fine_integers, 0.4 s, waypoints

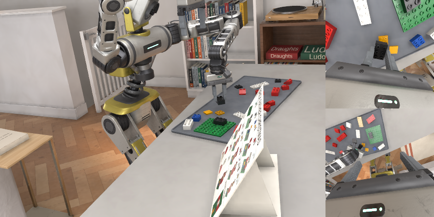R 396 -75 428, 0 0 -100, 0 -100 0, 110. L 367 113 74, 0 1 -100, -69 -73 0, 30. Base. Camera 1234 -1235 717, -62 69 -38, 77 62 -13
39625,-7498,42829,-31411,18,-27,11000,36694,11265,7446,-29118,11606,95,3039,0,0,0

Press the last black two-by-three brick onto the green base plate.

39625,-7521,42841,-31398,17,-17,11000,41226,-554,7327,-31184,3776,-55,30,1,3,0
